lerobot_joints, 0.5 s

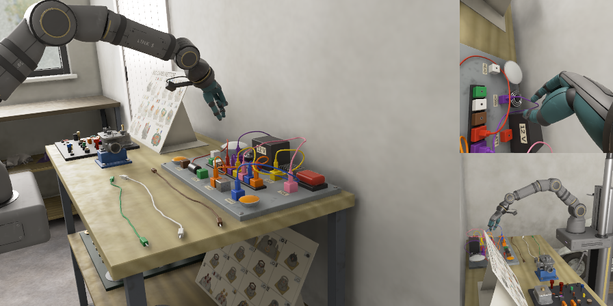R joints -4 40 2 71 23 29 -57, 668 100 171, 23 -16 -96, 75 66 7, 9, tips 12 24 104, 13 55 105, 6 37 62. Torso joints 578. Base. Camera 137 -942 378, 45 85 -26, 87 -48 -6
{"j1.pos": -4.5, "j2.pos": 40.0, "j3.pos": 2.0, "j4.pos": 71.2, "j5.pos": 23.5, "j6.pos": 28.5, "j7.pos": -57.3, "grip.pos": 11, "thumb_x.pos": 12.3, "thumb_y.pos": 24.3, "thumb_z.pos": 104.5, "index_x.pos": 13.3, "index_y.pos": 54.5, "index_z.pos": 105.5, "middle_x.pos": 5.7, "middle_y.pos": 36.7, "middle_z.pos": 62.1, "t1.pos": 578.3, "forward.pos": 0.0, "left.pos": 0.0, "turn_left.pos": 0.0}

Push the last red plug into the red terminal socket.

{"j1.pos": -27.6, "j2.pos": 37.4, "j3.pos": -19.0, "j4.pos": 83.0, "j5.pos": 19.1, "j6.pos": 20.7, "j7.pos": -19.7, "grip.pos": 10, "thumb_x.pos": 12.3, "thumb_y.pos": 24.7, "thumb_z.pos": 104.6, "index_x.pos": 13.7, "index_y.pos": 55.3, "index_z.pos": 105.6, "middle_x.pos": 5.7, "middle_y.pos": 36.7, "middle_z.pos": 61.7, "t1.pos": 578.3, "forward.pos": -0.1, "left.pos": 0.0, "turn_left.pos": 0.0}
